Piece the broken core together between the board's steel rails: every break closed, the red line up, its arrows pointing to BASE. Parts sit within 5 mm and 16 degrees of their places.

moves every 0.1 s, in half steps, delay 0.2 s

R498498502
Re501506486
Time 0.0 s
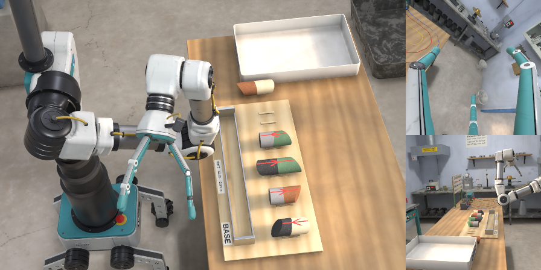C553 R456747392485543411403478505175t500404700i583548700m417548700e476802476

Re502508466
Re504510446
R502498502500498500500t500503500i498499500m502499500e503512436
R523504494499486508500t500508500i493496500m507496500e498520443
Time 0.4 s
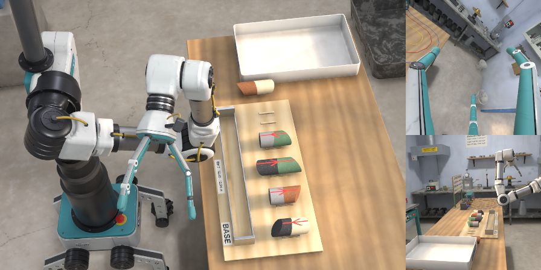C553 R456747392485543411403478506175t500404700i583548700m417548700e476803472

R548510485498472516500t500512500i490494500m510494500e491526469
R566516481497460524500t500511500i490495500m510495500e486530495
R575518480499456526500t500511500i491495500m509495500
R578518484497456528500t500511500i491495500m509495500
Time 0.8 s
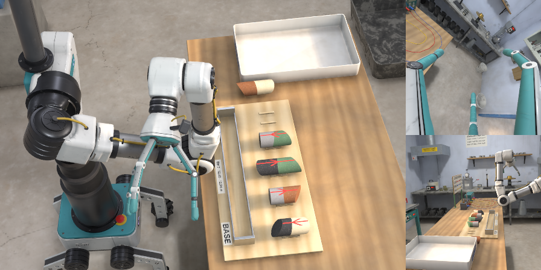C553 R461748390491542410404472497157t500415700i574543700m426543700e476805466

R578516486495456526500t500511500i491494500m509494500
R579516490493454525500t500511500i491494500m509494500
R577514492493454525500t500511500i491494500m509494500
R577514496491454527500t500511500i490495500m510495500
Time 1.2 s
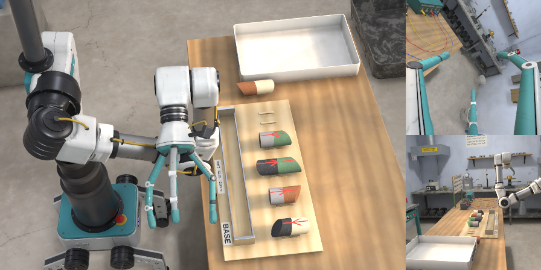C553 R475752387507540409413458475129t500430700i562536700m438536700e474810468

R576514500491456527500t500511500i490495500m510495500e487522505
R576516504489456525500t500511500i490495500m510495500e486524503
R576514506489456525500t500504500i490494500m510494500e488520501
R575514510489456525500t500511499i487492499m513492499e488520503
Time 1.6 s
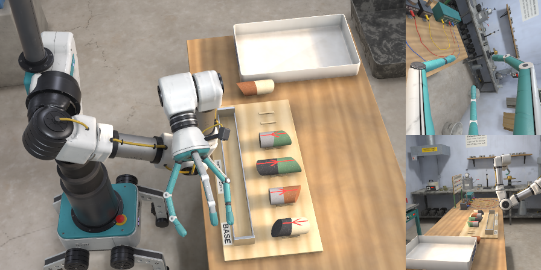C553 R491755386526538411432442455097t500447700i548528700m452528700e471814470

R575514514487456525500t500502500i499499500m501499500e488518501
R575516518485456525500t500505499i495497499m505497499
R572516520485456525500t500498500i503502500m497502500
R572516524485454525500
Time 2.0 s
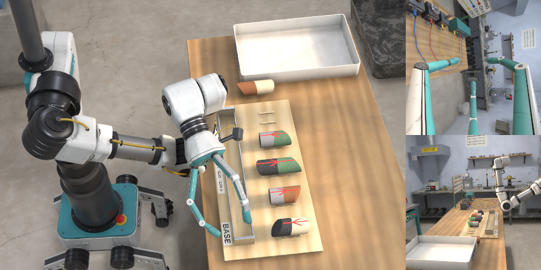C553 R505758388542537417454430445080t500453699i540523699m460523699e469817471

R570516527486454523500
R567518531484454522500
R567518533484456522500
R565520535482456522500
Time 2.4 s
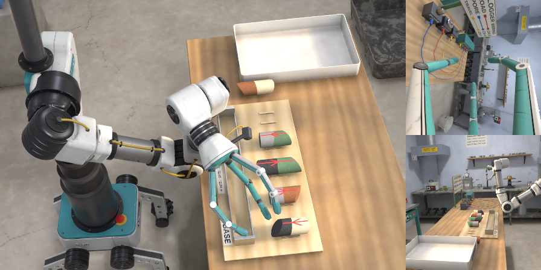C553 R517760392555537425476421443083t500452699i541524699m459524699e468818471

R562520539482456522500
R560522541482456520500e490518485
R558522544482456520500
R557524546482456520500
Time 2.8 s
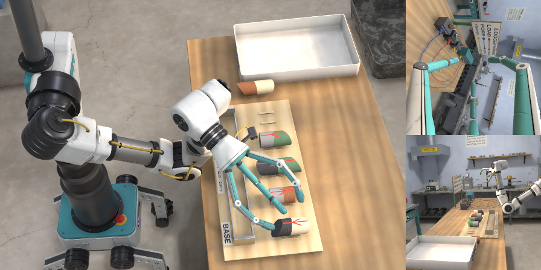C553 R530765399569538438503414450083t500452699i541524699m459524699e466821471

R555526550480456520500
R553528552480454520500
R549528553480454520500
R544530555482454520500
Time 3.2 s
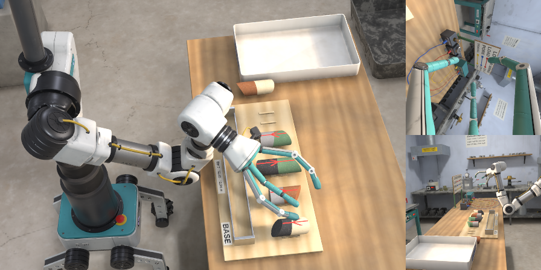C553 R541770408578541452525410463083t500452699i541524699m459524699e465824469

R542534557482456520500
R538536558482456520500
R536538558482456520500
R532540560482456520500
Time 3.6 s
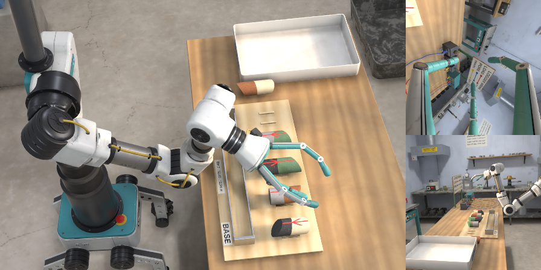C553 R549776418583546468542411482083t500452699i541524699m459524699e464825467

R528542561482456522500
R524544561480456522500
R520544558480456522500
R514546556482458522500
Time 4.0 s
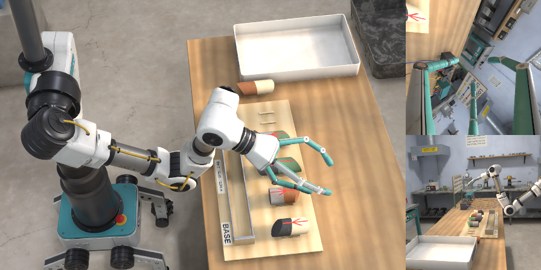C553 R554784429583554483555417503083t500452699i541524699m459524699e463826465

R510548553481458524500
R507548551481458524500
R505548551479458526500
R501548546479458526500
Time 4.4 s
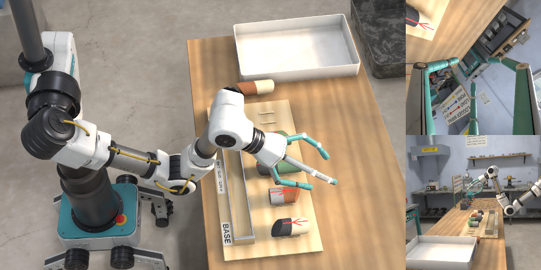C553 R556793438577563496562426527083t500452699i541524699m459524699e463827463

R497544544479460524500e504498466
R496536538482464520500e495502399
R495530532484470518500e487498354
R492530523486474519500e486490350
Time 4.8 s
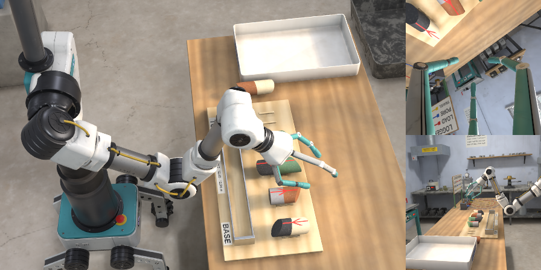C553 R556801446568573504563439549083t500452699i541524699m459524699e463827457

R488534523486472521500e487478372
R487536529486466523500e491468390
R485536529483462524500e495460399
R483536528483460524500e497454411
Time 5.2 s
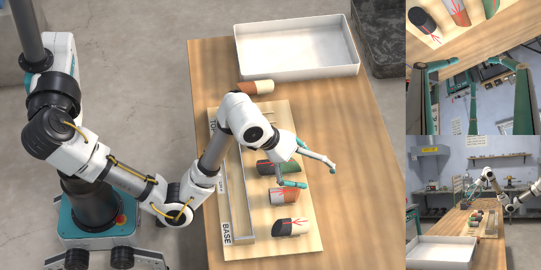C553 R554807450560580506561450562083t500452699i541524699m459524699e462825438

R479534524481458526500e500450424
R477532524481458526500e503448434
R478528520481458526500e506444442
R478526518483458526500e509444451
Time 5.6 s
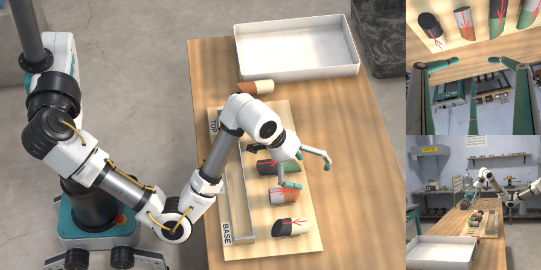C553 R550814455544589509549468581083t500452699i541524699m459524699e462816421

R478524518483458526500e510440459
R478520516485458527500e512440465
R478518516485458525500e515436471
R480514514485458525500e517436476
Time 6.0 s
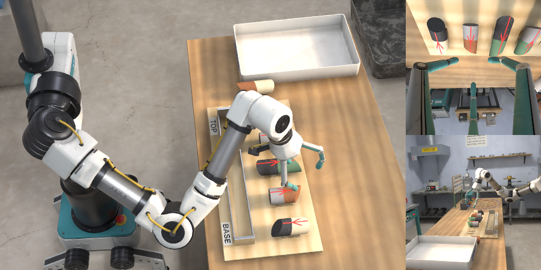C553 R546820457528596508531484593083t500452699i541524699m459524699e464806414

R481512512485458527500e518434484
R483508512487458527500e521430490
R483506512489460525500e521432496
R485504510490462523500e520438500
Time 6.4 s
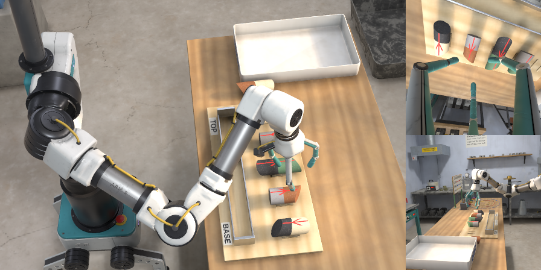C553 R542823459512599504510495599083t500452699i541524699m459524699e467795411

R489500507492472517500e514454501
hold
hold
hold
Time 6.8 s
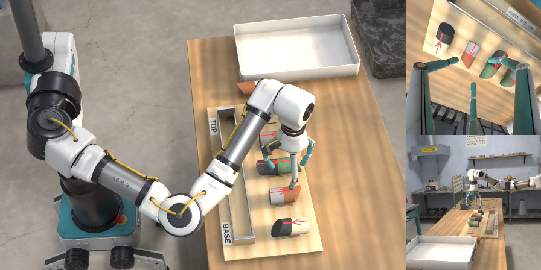C553 R540823460500600500492500600083t500452699i541524699m459524699e470787411

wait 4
R496496504
hold
hold
R496496504
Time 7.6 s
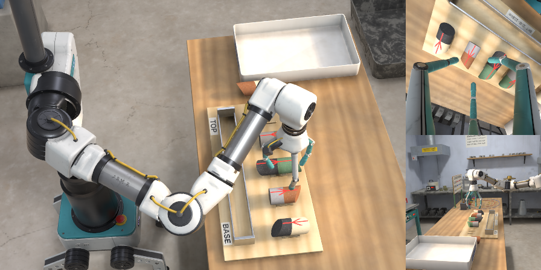C553 R539823460500600500492500600083t500452699i541524699m459524699e470786411

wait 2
R493504491e490490481
R488514483500498500500e481484466
R488538481e476482457
R491562489e476482459
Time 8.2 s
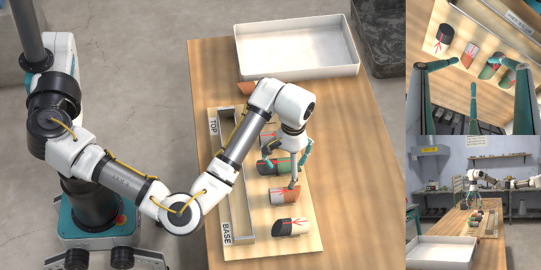C553 R539824459500600500492500600083t500452699i541524699m459524699e469785409

R496578498e481490470
R498580502e484504478
R496570502
R498558500i499500500
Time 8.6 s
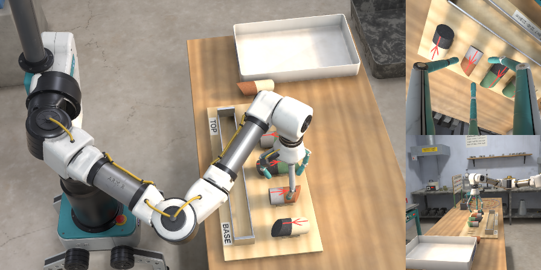C553 R538835457500600500491500600083t500452699i541524699m459524699e466783404

R498542496t500505500i494496500m506496500
R499526494t500502500i499499500m501499500
R499512494t500506499i493496499m507496499
Rt500499500i502501500m498501500
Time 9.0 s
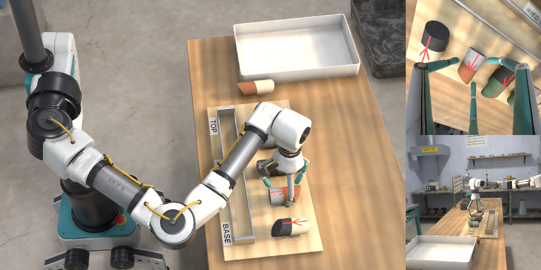C553 R538844457500600500491500600076t500455699i538522699m461522699e465786403

hold
Rt500497501i504502501m496502501
hold
hold
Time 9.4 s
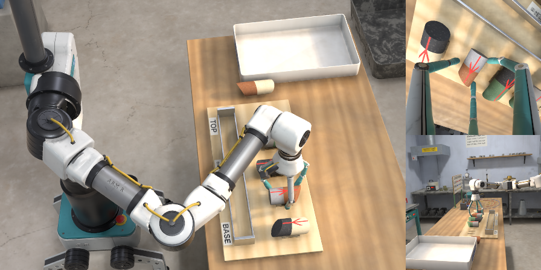C553 R538845456500600500491500600079t500454699i540523699m460523699e464786402

Rt500505500i496497500m504498500
hold
Rt500505500i496497500m504497500
Rt500505500i495497500m504497500
Rt500505500m504497500
Rt500505500i495497500m500500499
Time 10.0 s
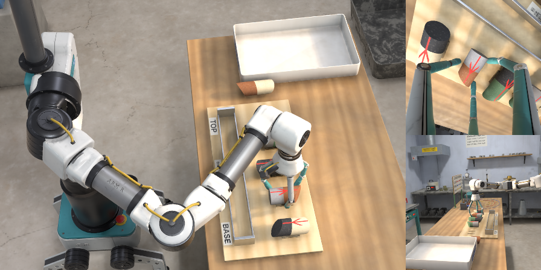C553 R538845456500600500491500600071t500459700i537521700m463521700e464786402

Rt500505500i495497500m499500500
Rt500501500
Ri495496499
R498498502
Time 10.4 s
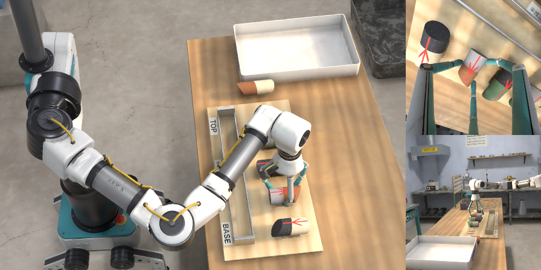C553 R538845456500600500491500600065t500465700i533521700m464521700e464786402

hold
Ri496496500
hold
hold
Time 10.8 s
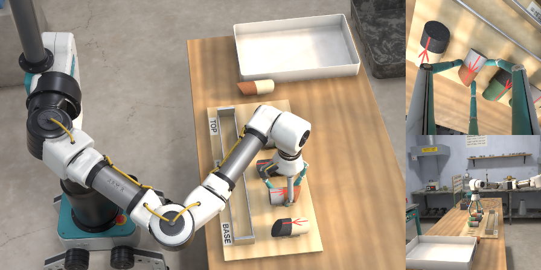C553 R538845456500600500491500600064t500464700i531520700m464521700e464786402

Ri495495500
Ri495495499
Ri499497499m501499500
Rt500508498i492493497m509495498
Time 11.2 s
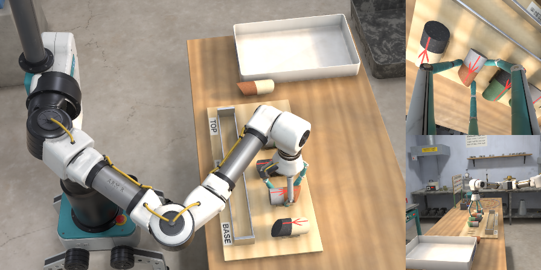C553 R538845456500600500491500600063t500463700i530519701m464521700e464786402

Rt500514497i484489496m517490497
Rt500518496i479486494m520488496
R498492502t500518496i483485495m513488497
R498486502t500521495i488484495m508487497
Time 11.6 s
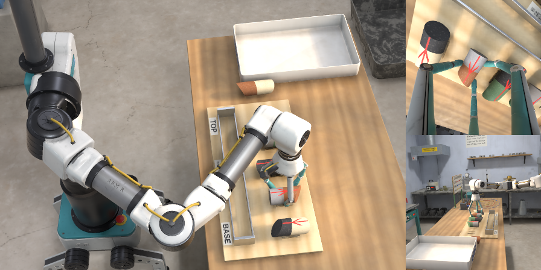C553 R538845456500600500491500600053t500465699i524519699m472519699e464787402

R498474502500504500500t500519496i491483496m506487497
R498458502500512498500i492482496m506486497
R495446508500524498500
R490436515500536500500i494481496m505486497e508464501
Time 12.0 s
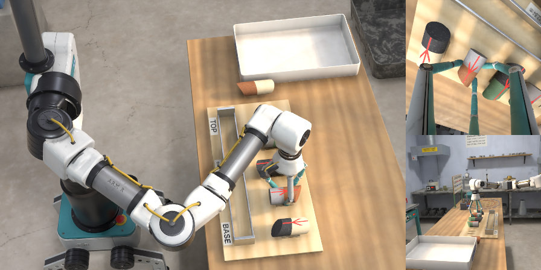C553 R538842456500600500493500600049t500465699i520518698m475518698e465786402

R483436530500544500500e510456503
R475442544500548500500i495481496m504486497e512456505
R466454559500550500500i486488495m512491496e511458507
R458468572500550500500e513468511
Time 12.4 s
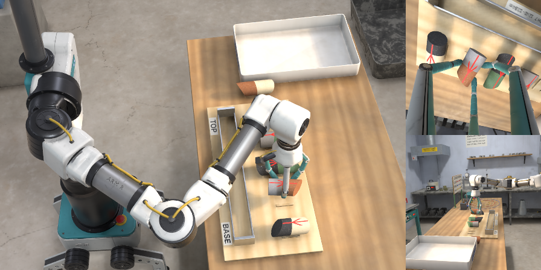C553 R537834459500600500512500599049t500463700i521516698m475517698e465781402

R453480584500550500500e514482518
R448488589500550500500i489485496m507490498e517496526
R448494589500550500500i490484496e519494528
R448496589500550502500e519480526
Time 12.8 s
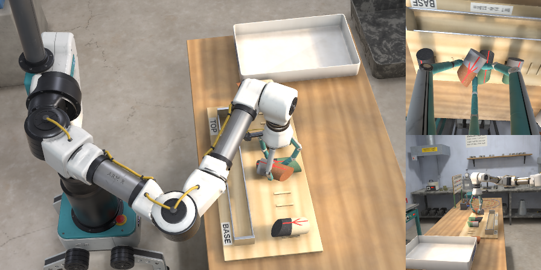C553 R530830470501600500540500592046t500464699i518518698m479517697e467776404

R450496589500550502500i491483495m506489497e521478530
R449496587500550502500e523486535
R450496589500550500500e522498539
R448496589500550500500e522504543
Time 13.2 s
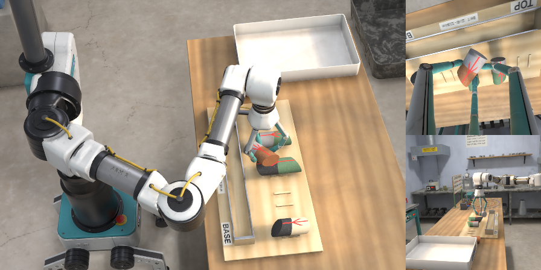C553 R522830485500600500564500577046t500464699i518518698m479517698e471773409

R450496589500550500500i491482495m505489497e523504547
R448496589500550500500e523504549
R449496587500550500500e523504553
R449496587500550500500i492481495m505489498e522504555
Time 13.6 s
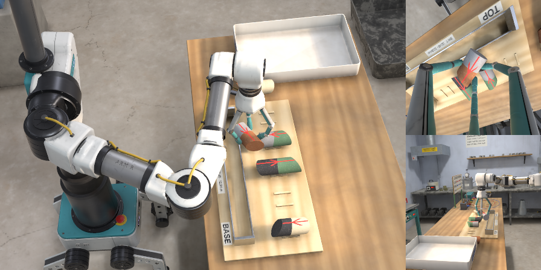C553 R513830501500600499585500553046t500464699i518517698m479517697e476773419

R453496584500550500500e521490552
R456498576502550500500e517472546
R465496561502544500500e513468534
R471494545500538500500i492481495m503489498
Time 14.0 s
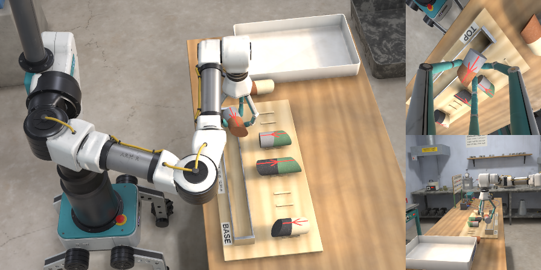C553 R505830514500600499596500526046t500464700i519517698m479516697e480772428

R481496530500526500500
R488496519
hold
hold
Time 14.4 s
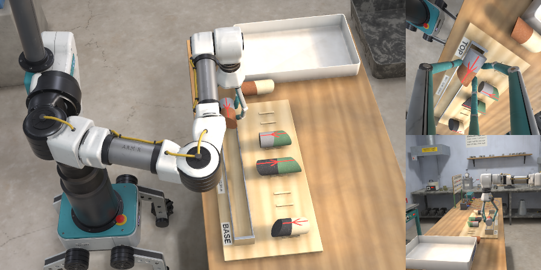C553 R502830520500600499600500509046t500463700i519517698m479516697e481769432

hold
Rt500521495i493481495m502489498
hold
R500504502500498500500
R502512502498496500500
R500526502i494481496m501490499
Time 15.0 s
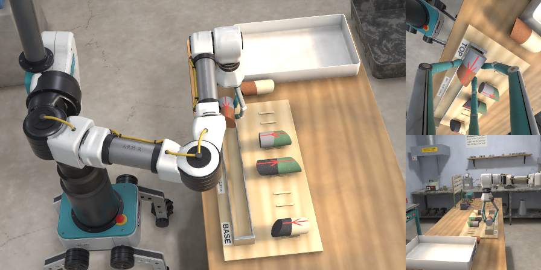C553 R501830521500600500600500509046t500463699i518516698m478515697e481769432

R500536504
R498542504
R498542502
R498536502
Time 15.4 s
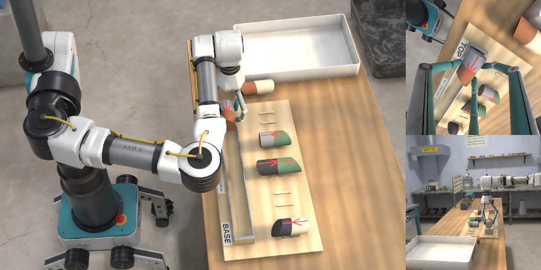C553 R502836521500600499599500510046t500463699i519516698m478515698e481772433

R498530502
R498522502
R496518502
R498512502i495481496m501489499
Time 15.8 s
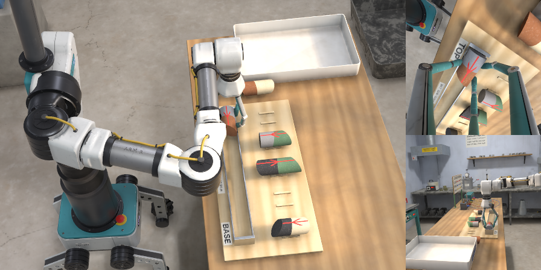C553 R502842521500600499599500510046t500463699i519516698m478515698e481776433

R498508502t500517497i495486497m502493499
Rt500506499i499495499m500497499
Rt500499500i501500500m499500500
Rt500499500i501501500m499501500
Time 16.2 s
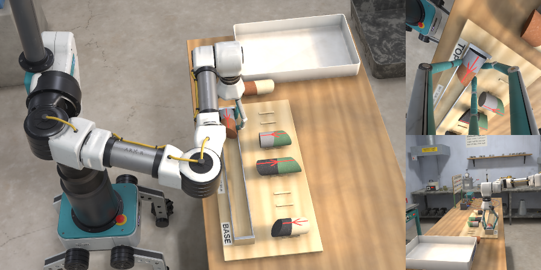C553 R502844521500600499599500510047t500462700i518516698m478516698e481777433

Rt500499500i502501500m498501500
Rt500499500i503501500m497501500
Rt500495500i509503501m493503501
Rt500490500i520507501m488505501
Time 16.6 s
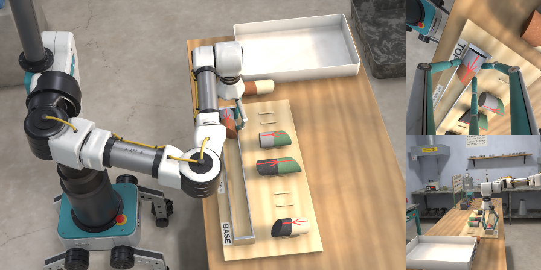C553 R502844521500600499599500510052t500459700i520518698m476517698e481777433

Rt500493500i522507501m489504501
Rt500499500i519506501
Rt500500499i507502501m494503501
R498496502t500501500i499500500m495502500
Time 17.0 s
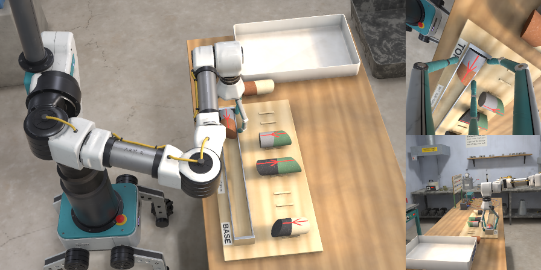C553 R502844521500600499599500510081t500451700i543525699m464521699e481777433

R500494502i497499500
Ri497499500
hold
hold
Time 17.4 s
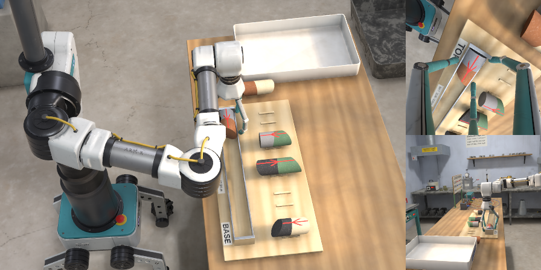C553 R502844521500600499599500510083t500452700i542524699m459523699e481777433

R498486502
R498474502
R498456502
R500448504
R504444515501496494500
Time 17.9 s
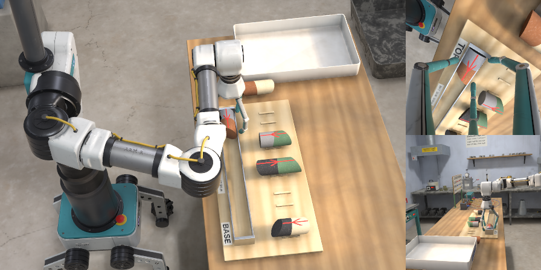C553 R502842521500600499599500510082t500452700i541524700m459524699e481775433

R511446527503490490500
R521456544506482481500
R532466562511476475500e507482525
R544474581511472471500
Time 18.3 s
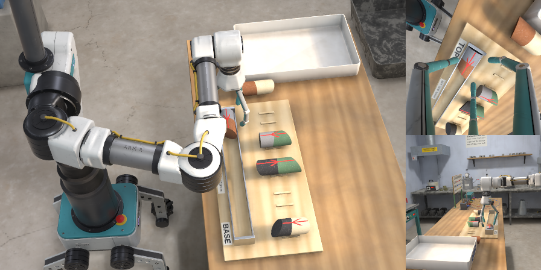C553 R503834523503600500599498512082t500452700i541524700m459524699e481772434

R552478596513470469500
R557482607511470469500
R559482611513470469500
R561484611513470469500
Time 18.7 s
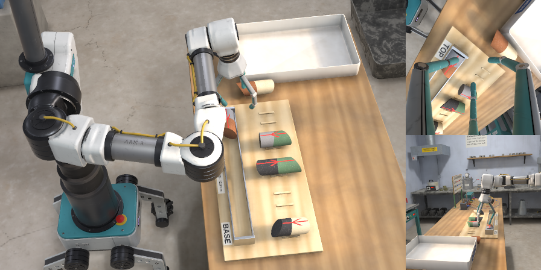C553 R512829537518598508594480528082t500452700i541524700m459523699e483769443

R561484607513470469500
R556486596514470467500e502506540
R546488583514470467500
R535490564511474473500
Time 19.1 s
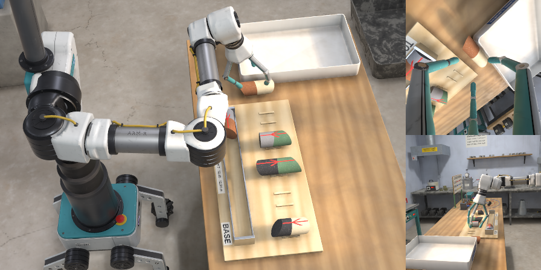C553 R522826553530594518585465540082t500452700i541524700m459523699e484770451

R523494549510480479500
R515496530505488486500
hold
hold
